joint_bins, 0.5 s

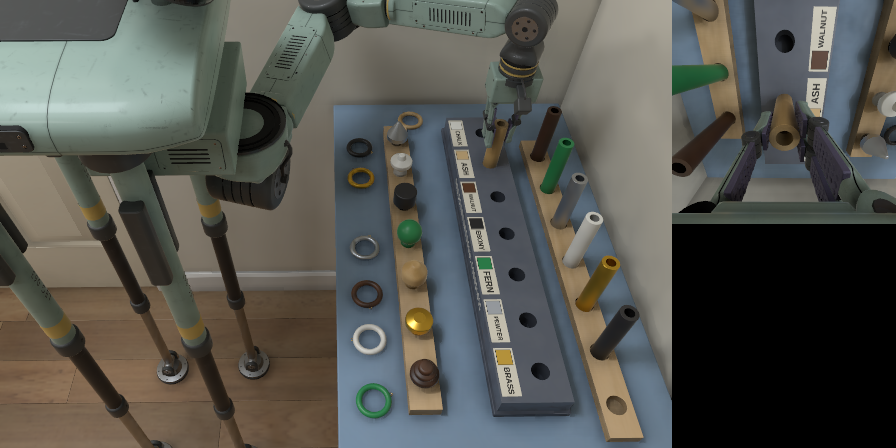R joints -74 103 78 101 74 99 60, 680 179 128, 0 0 -100, -100 0 0, 26. Torso joints 618. Base. Camera 356 -656 901, 1 62 -78, 100 -1 0

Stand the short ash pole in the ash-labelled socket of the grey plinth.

127 128 128 129 128 128 128 96 128 128 128 128
